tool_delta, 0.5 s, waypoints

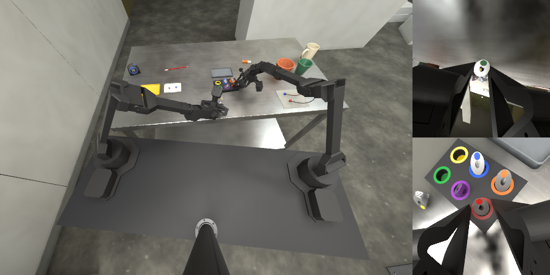R 184 606 711, -53 80 28, 45 -1 89, 33. L 73 621 555, 34 57 75, -91 0 41, 21. Camera 638, 0 88 48, 100 0 0

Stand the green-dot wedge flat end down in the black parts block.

R516498479497502492503 L483499493502503483490
